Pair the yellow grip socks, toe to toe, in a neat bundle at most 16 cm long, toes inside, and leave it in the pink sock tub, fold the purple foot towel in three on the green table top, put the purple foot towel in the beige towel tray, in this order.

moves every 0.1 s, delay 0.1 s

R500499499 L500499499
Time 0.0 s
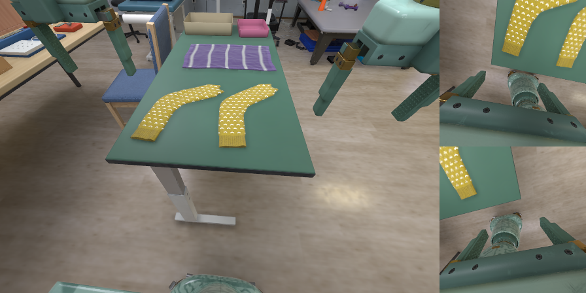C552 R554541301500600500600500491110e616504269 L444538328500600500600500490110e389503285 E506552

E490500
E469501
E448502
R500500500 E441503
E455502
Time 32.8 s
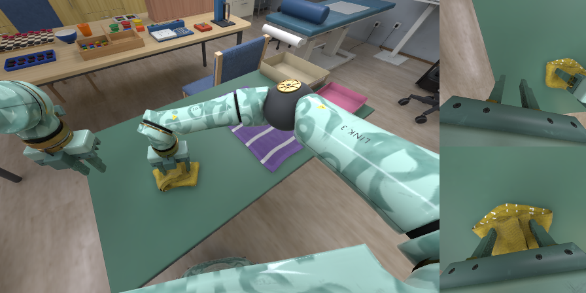C552 R463623319499600500598500522070e533546314 L417595304500600500598500521031e369524252 E491553

R499504500500501499490
R499504499500500499490
R500504499500500499490
R500504500500500499490
R500504500500500499490
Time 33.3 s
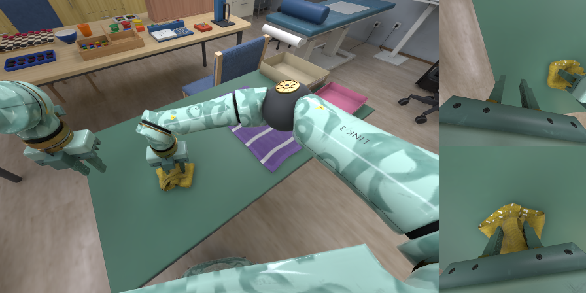C552 R462623319499600500598501521042e532547313 L417595304500600500598500521031e369524252 E491553

R500502499500500499490
R501499499500500500490
R501495499500500500490
R501489500500500499490
R501479499500500499490
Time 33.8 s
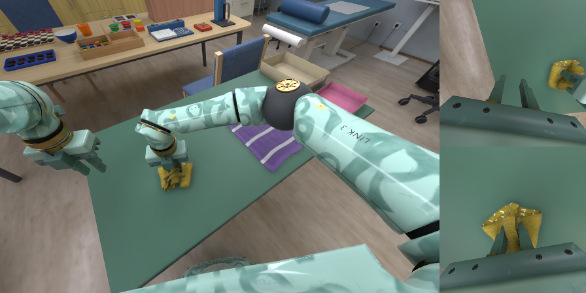C553 R462621319500600500598500521016e532545313 L417595304500600500598500521031e369524252 E491553

R501470499500500500492
R501463499500500500493e506480504
R501460499500500500494
R502459500500500500493
R501459499500500500494
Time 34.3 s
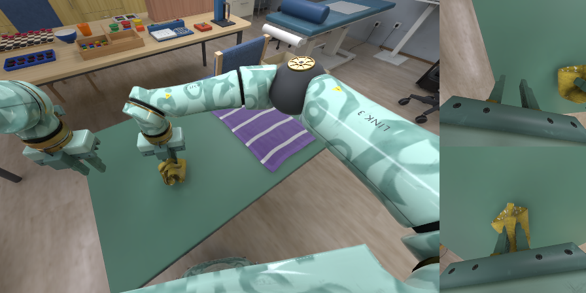C553 R463604319500600500598500521013e534533315 L417595304500600500598500521031e369524252 E491553

R501465499
R501473499
R501484500
hold
hold
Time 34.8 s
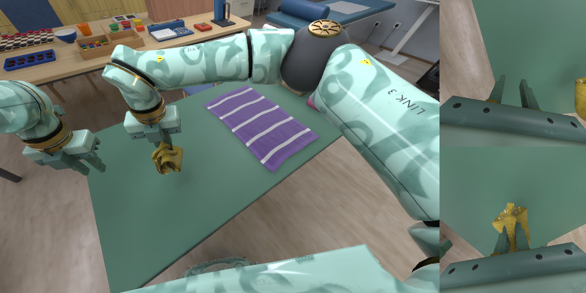C552 R463590319500600500598500521013e535526315 L417595304500600500598500521031e369524252 E491553

hold
hold
hold
R500500499
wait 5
B500499501
B501497502
B501496502
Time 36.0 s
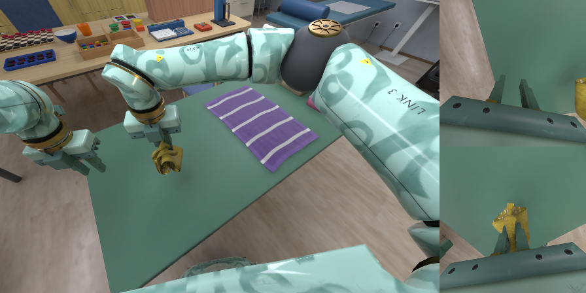C552 R463590319500600500598500521013e535526315 L417595304500600500598500521031e369524252 E491553

B501494503
B501493504
B502492505
B502491505
B502490505
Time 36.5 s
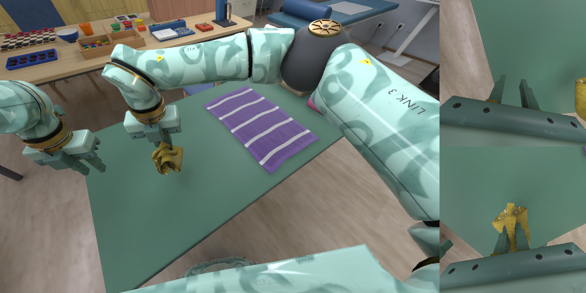C552 R463590319500600500598500521013e535526315 L417595304500600500598500521031e369524252 E491553

B502490505
B502490505
B502490506
B502490506
B502491505
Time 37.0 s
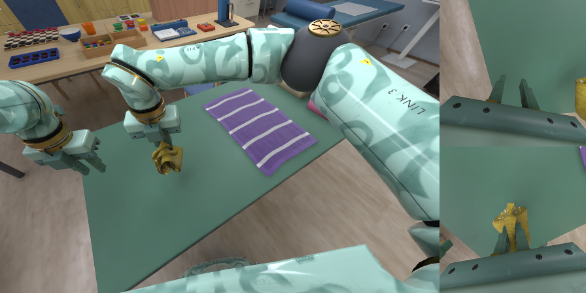C552 R463590319500600500598500521013e535526315 L417595304500600500598500521031e369524252 E491553

B502492504
B502493504
B501494503
B501495502
B501497502
